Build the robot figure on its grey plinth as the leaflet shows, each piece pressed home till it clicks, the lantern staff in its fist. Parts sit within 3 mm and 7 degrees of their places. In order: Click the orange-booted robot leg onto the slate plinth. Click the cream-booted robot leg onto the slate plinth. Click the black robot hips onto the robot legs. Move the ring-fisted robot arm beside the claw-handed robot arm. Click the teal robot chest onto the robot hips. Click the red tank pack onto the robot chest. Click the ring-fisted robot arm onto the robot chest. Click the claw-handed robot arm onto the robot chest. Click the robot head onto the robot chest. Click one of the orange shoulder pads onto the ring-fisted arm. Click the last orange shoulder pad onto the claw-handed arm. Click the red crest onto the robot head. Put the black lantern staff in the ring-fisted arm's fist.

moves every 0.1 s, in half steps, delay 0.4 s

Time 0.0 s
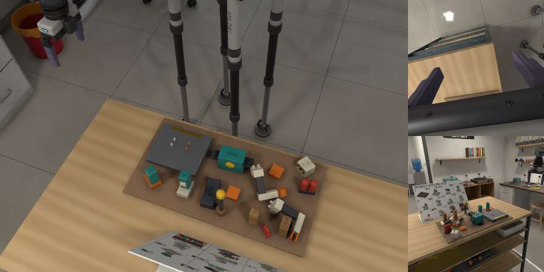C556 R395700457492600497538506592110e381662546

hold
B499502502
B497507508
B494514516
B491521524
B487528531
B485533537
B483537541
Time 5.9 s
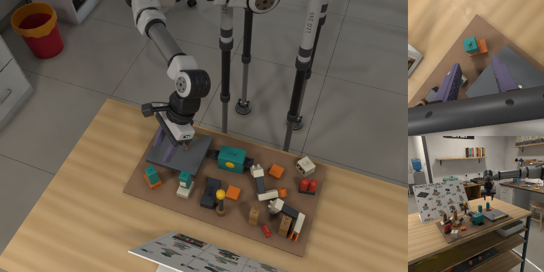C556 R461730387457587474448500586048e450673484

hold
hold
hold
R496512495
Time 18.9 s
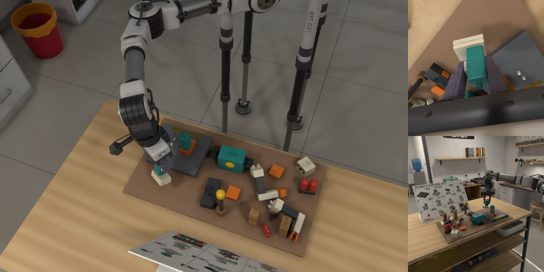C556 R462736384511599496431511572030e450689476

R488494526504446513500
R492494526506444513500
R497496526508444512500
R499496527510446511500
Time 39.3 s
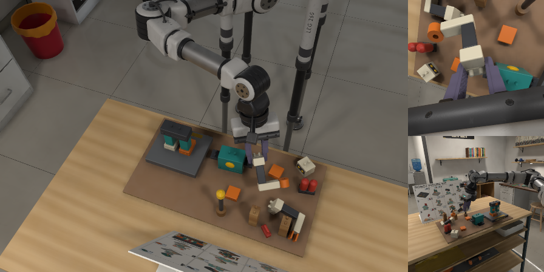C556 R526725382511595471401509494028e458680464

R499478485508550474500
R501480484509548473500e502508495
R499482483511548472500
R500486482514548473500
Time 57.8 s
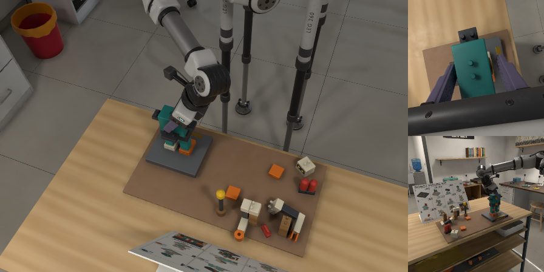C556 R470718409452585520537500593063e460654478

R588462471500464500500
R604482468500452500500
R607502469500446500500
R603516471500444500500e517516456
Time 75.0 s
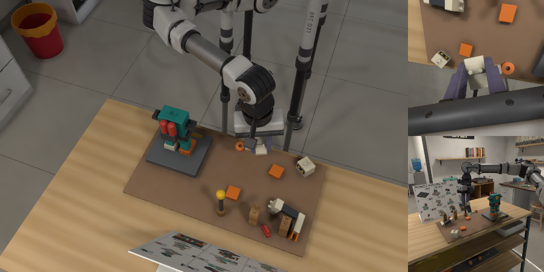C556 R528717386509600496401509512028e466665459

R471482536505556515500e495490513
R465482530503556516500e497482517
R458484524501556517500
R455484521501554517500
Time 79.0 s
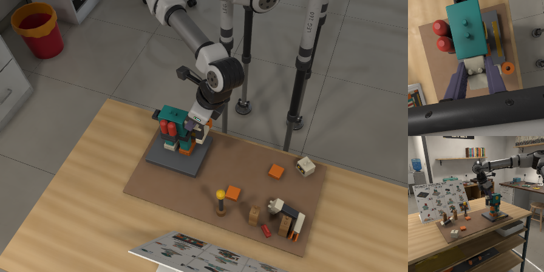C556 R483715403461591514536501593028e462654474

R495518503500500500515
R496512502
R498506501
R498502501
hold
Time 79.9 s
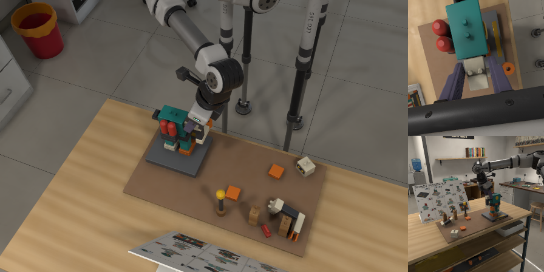C556 R483715403462591514536500593043e461654474

R506488499
R512474497
R523460493499500498500
R538458491497500495500
R568472490495502489500
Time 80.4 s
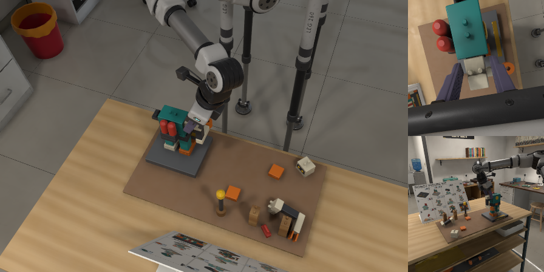C556 R483715403462591514536501593043e462654474

R594494488491502482500
R607514482491502476500
R606528476490502474500e506532462
R598538464489502472500e503544459
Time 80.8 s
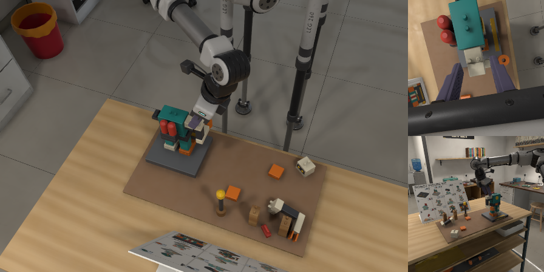C556 R490707402464592513536501593043e465651471

R590546453488502470500
R576552437487502468500
R565556427487502468500
R549556417488502470500
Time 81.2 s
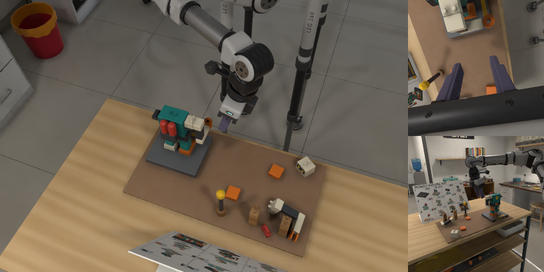C556 R511710398480598507537501593043e467656464

R537558411486502471500
R529560411487502473500
R520560415489502477500
R515556429491502480500
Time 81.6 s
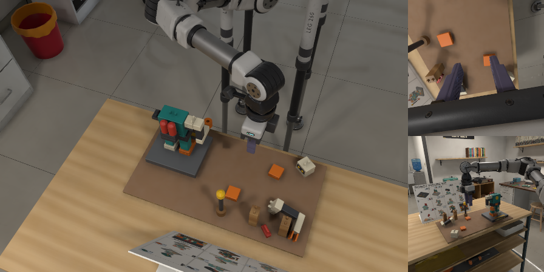C556 R526719386499600499539501592043e468664456

R510552447493500486500
R507542468496500491500
R507530486
R502516495
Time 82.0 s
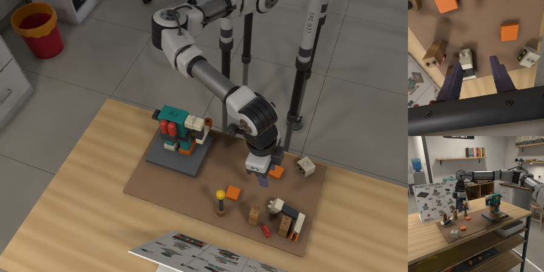C556 R533732367520598491540500592043e472681447

R501508497
hold
R500502500
hold
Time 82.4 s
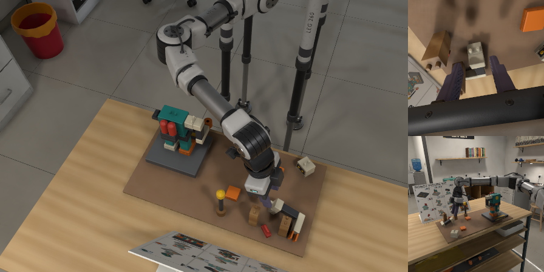C556 R535740361526596489540499591043e473686445

hold
R504518500499500498500
R510536498
R512544497
R513538494
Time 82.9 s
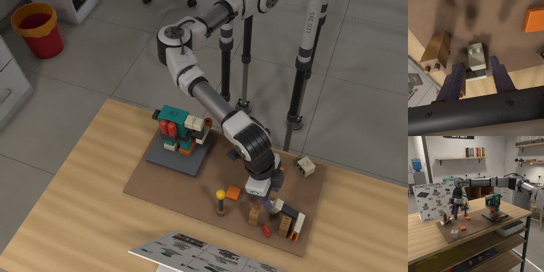C556 R535741361526596489541500591043e473686445

R509528496
R505518497
R502508499
hold
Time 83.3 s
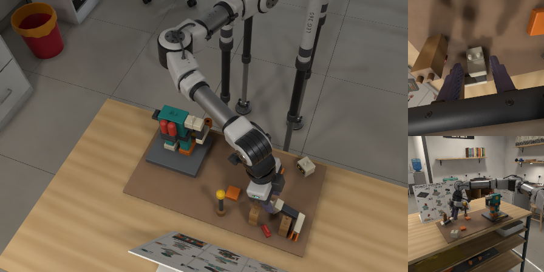C556 R536747360527596489541500591043e473689444

hold
R498500501500500500460
R500500500500500500460
R500500500500500500460
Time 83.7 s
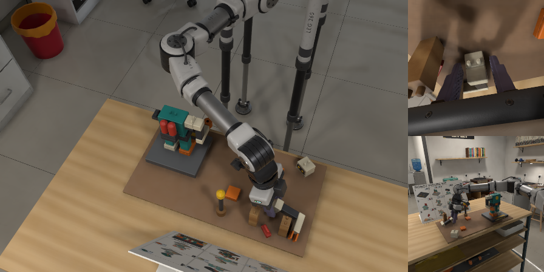C556 R538751360526596489540500591043e474691443

hold
R500500500500500500471
hold
hold
hold
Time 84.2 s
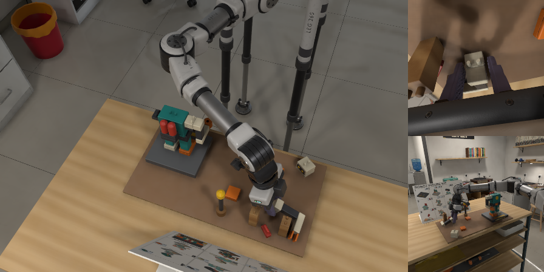C556 R538751360526596488541500591029e474691443

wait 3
R500486500
R500468500497494499500
R498446501493482499500e493486508
R497430504488470499500e491486509
R497416508483458497500
R493406514480450496500
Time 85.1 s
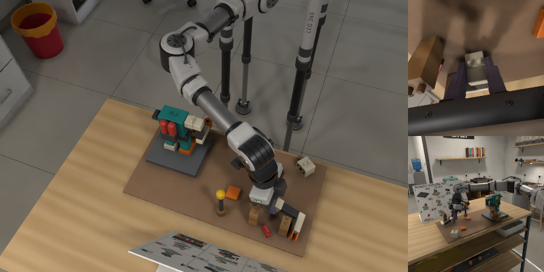C556 R538748360527596488539500592028e474690443

R490406520479446497500
R489412523477446498500
R488422526475446499500
R485426529475448499500
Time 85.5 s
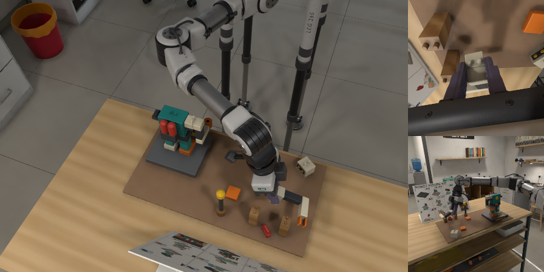C556 R537731361532594486512511599028e471686447

R484430532473448499500
R482434533472448498500
R481438534471448499500
R477440535471448500500
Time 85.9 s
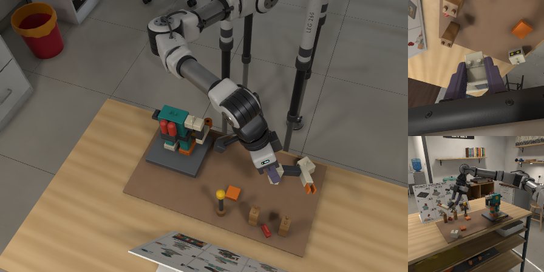C556 R534714367539590483474529592028e466682452

R475444536470448501500
R476446538469450499500
R474450539467452500500e481524525
R470452539466452503500
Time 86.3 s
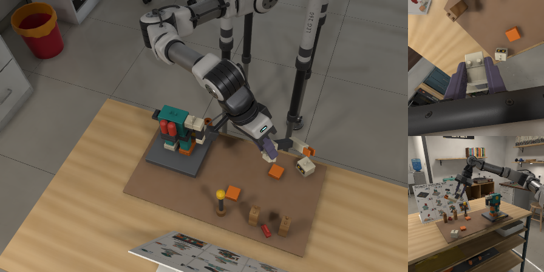C556 R531702373546587480447544572028e462683457

R468454540466452503500
R466454541465452501500
R462456540463452502500
R460460541461454503500
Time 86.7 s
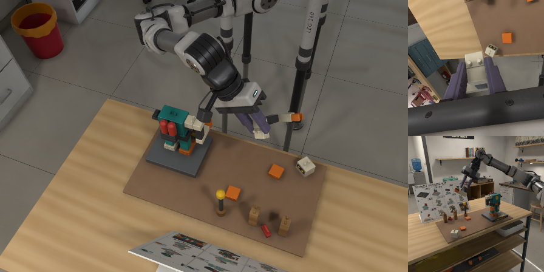C556 R525691381552582478426557536028e457686463

R455462541461456503500
R453464540461456503500
R448466540460456504500
R443470538460456504500
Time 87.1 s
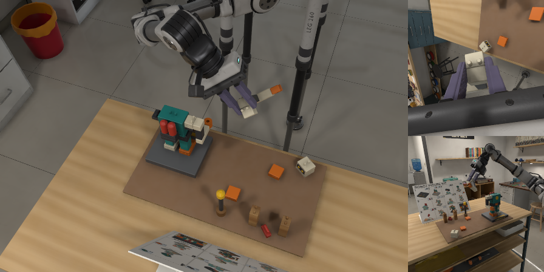C556 R516680391560576475420559488028e453691471

R437474539458458505500e486512536
R431478537458460505500e480496552
R424484536456460505500e480494556
R417490535456460505500e484498554
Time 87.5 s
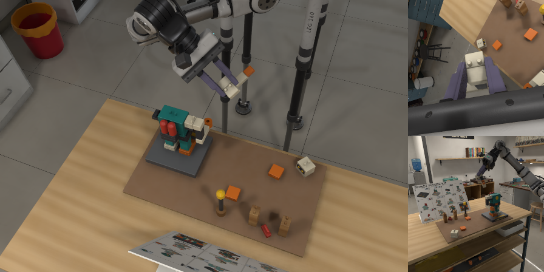C556 R505673399566570474429547447028e451697476

R406502531456462505500e487502551
R400516528459466506500e487498553
R398534524469476504500e487490561
R402550518481486502500e490490553
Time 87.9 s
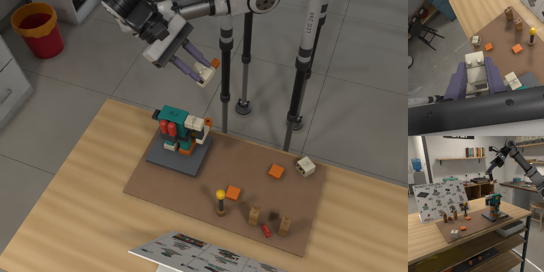C556 R492669406571565472445526421028e448697484

R414572514e493500545
R431590509e498522537
R454604506e499542527
R475610503501500502500
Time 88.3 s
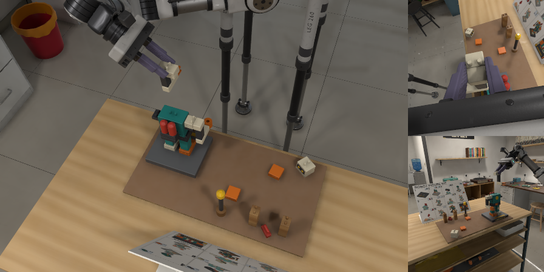C556 R469676412575559471463501407028e444696498

R489598501
R497578499
R500552500
R501532502
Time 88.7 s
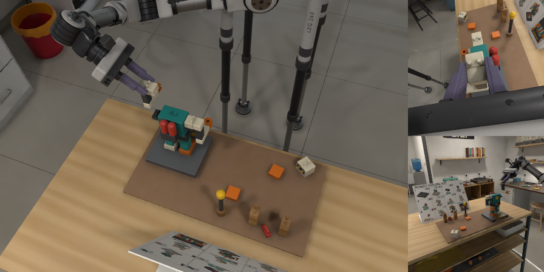C556 R458696413575559471464500407028e444704505

R500514500
R500506500
hold
hold
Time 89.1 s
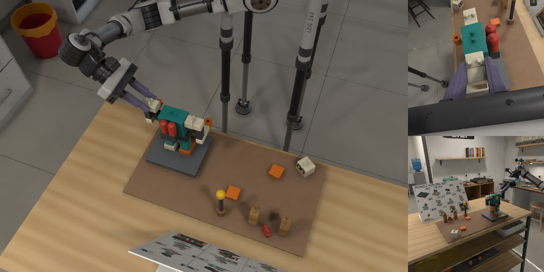C556 R457709413575560471464500407028e445711507

hold
R505502497497500504500
R510504493496502506500
R508504494
R504504498
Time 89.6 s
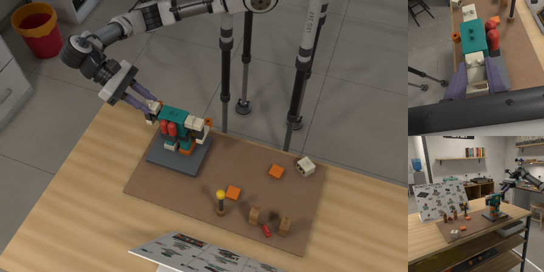C556 R457710413575560471464500407028e445711507

R500508500
R500512500
R500514500
R502512499
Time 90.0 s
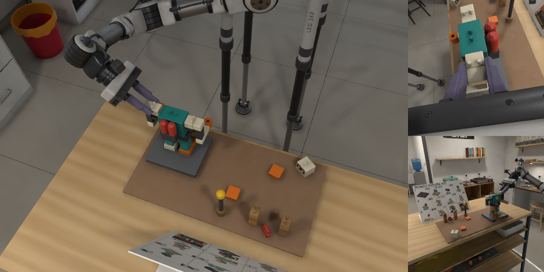C556 R459710412573561470463498407028e445712507

hold
hold
R502508499
R504514498
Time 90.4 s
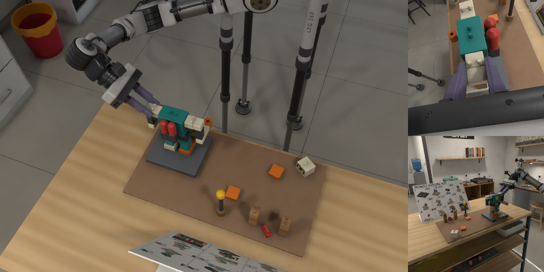C556 R459713412573561470463498407028e446714508

R505518496503500501500
R506520495
hold
hold
hold
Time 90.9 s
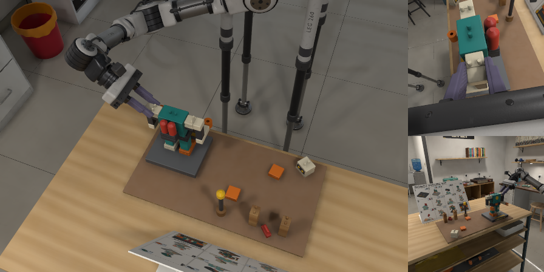C556 R459713413573561469463497407028e446714508

R508522494
hold
R508522494
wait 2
R506514495501500502515
R504508498
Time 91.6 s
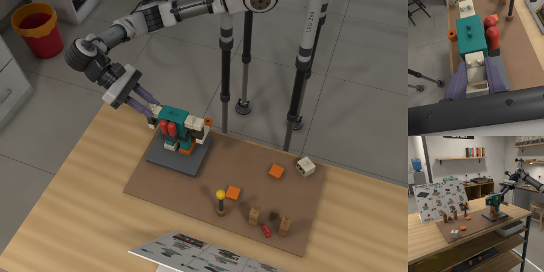C556 R459713413573561469463498407028e446714508

R502504499
R502502499
R500500500
R498496501
hold
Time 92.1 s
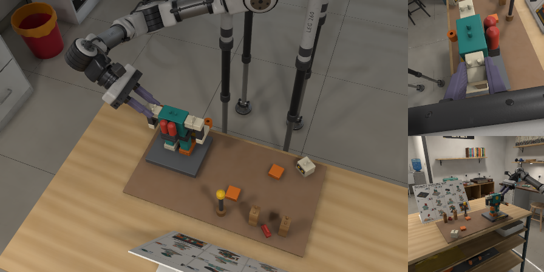C556 R459713413573561469463498407028e446714508

hold
hold
R490492502
R477482509
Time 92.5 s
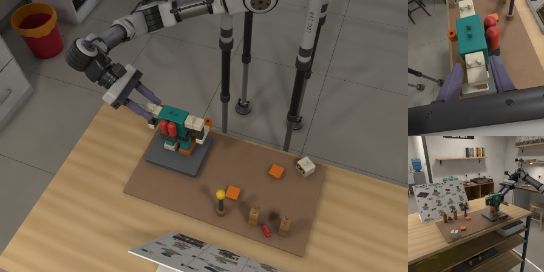C556 R459713413573561470463498407043e446714508

R463470515
R460462519
R493454517501504502500
R533452509503508505500
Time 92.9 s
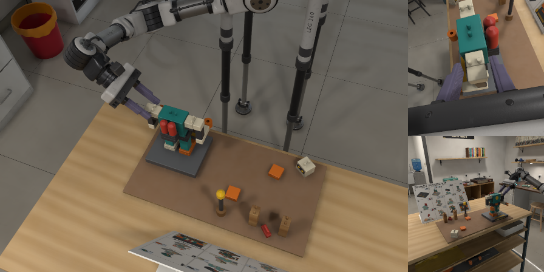C556 R457711413573561470463498407043e445712508

R571466500504510509500
R593484491504512509500
R604500486504514509500
R603504484506516508500e499492516
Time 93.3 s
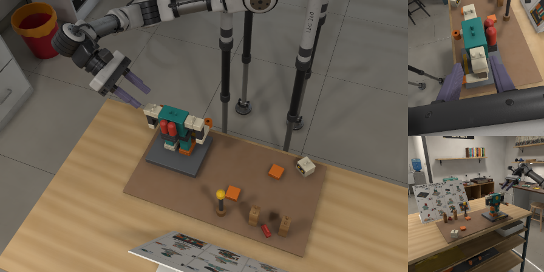C556 R455702416571563468460498408043e444707510

R605508483506516508500
R604512481506516508505
R603516480507516510500
R603518480507516510500
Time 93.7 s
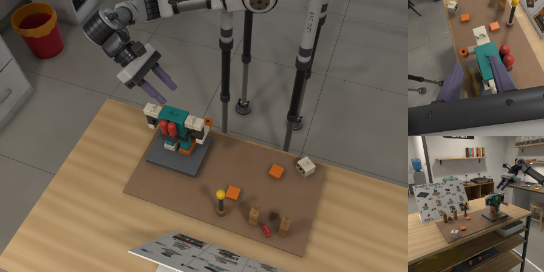C556 R476701414563569464451499413043e444706513

R603520480509518509500
R601522480509518509500
R601526480509518509500
R599528480509518509500
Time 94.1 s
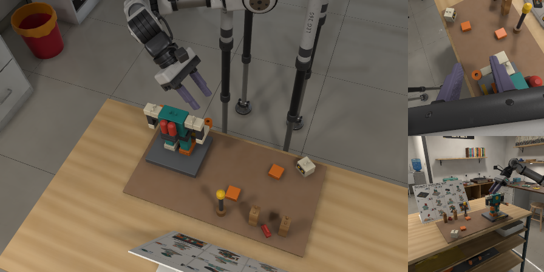C556 R497704410553575461442499419048e444701511

R596532479509518509500
R596536479509516509500
R596540479509516509500
R593544478510516506505
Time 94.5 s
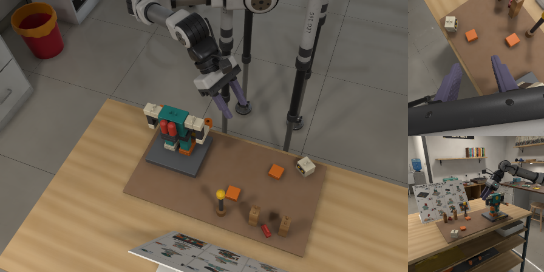C556 R519709406542581460431500427048e444689500

R591552477510516506500
R585558475510516506500
R577568475507514506500
R566574475507512506500
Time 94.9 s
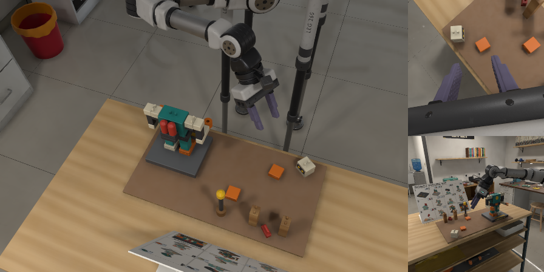C556 R539718401532587462423500436048e450677481

R547572478506510504500
R532562483504508503500
R516546488503506501500
R509530491
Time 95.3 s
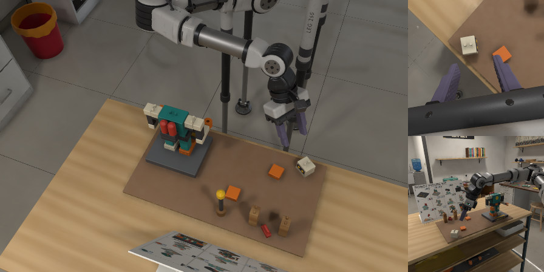C556 R555732396524590464417500444053e461674461

R504518494
hold
R500502500
hold
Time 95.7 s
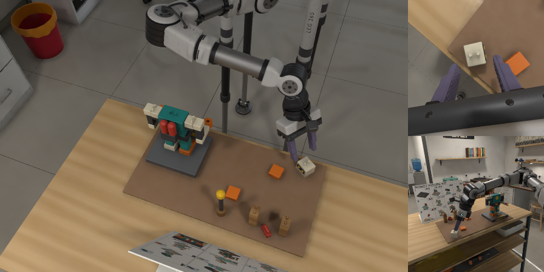C556 R560741394522591466415501448053e466677454

hold
R505518496
R508534489
R509542487
R507538486
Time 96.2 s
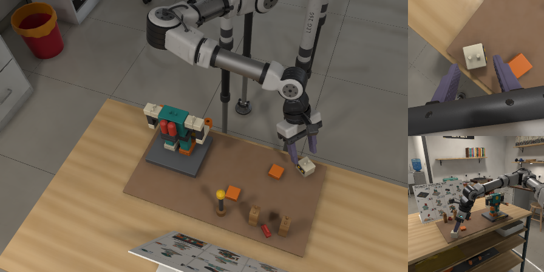C556 R560743393522591466415501448053e466678453

R506526490
R504516494
R501508497
hold
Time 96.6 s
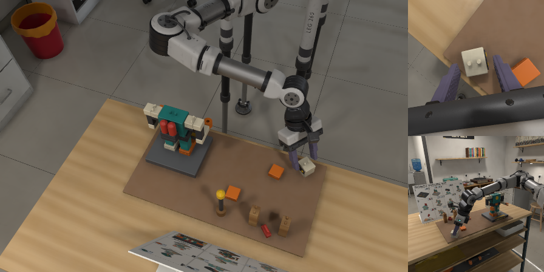C556 R561750391522591466415501448053e468681451

R500500500
R500500500500500500460
R500500500500500500460
R500500500500500500460
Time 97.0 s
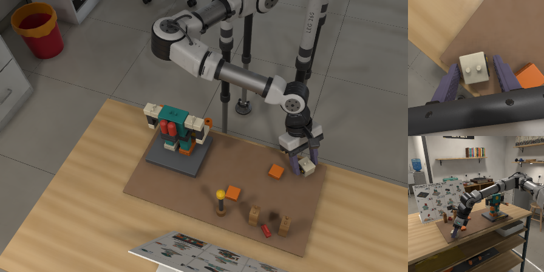C556 R562753390522591466415501448053e469683449

hold
R500500500500500500460
hold
hold
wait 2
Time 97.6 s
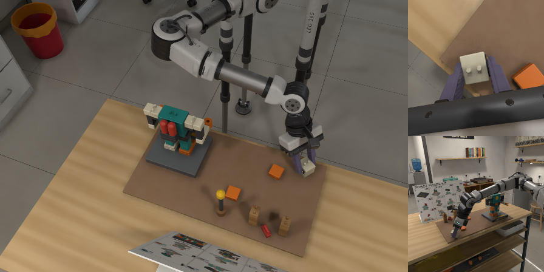C556 R562753390522591466415501448035e469683449

hold
R500486500500502500500
R497470499500504500500
R485454501500516500500
R472442502500528500500
R452434507500540500500
R437430508501550502500
R429434509501556502500
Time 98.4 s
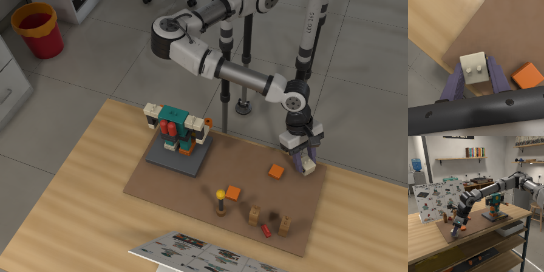C556 R562750390521591465414501449035e469682449

R429442509500556500500
R432448510500556500500
R434452511500554500500e487480528
R434456511501554502500e487498519
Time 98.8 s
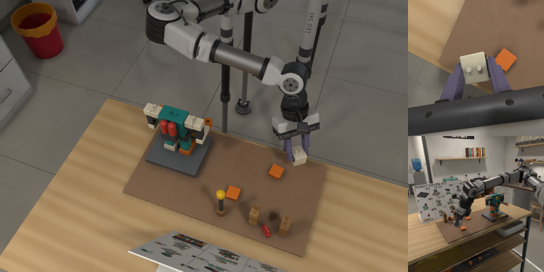C556 R551735391509591460402501479035e465670457

R433460512503556501500e491492518
R434462511503556501500e496476520
R434462511500556500500e495486518
R435464513500556500500e491504513
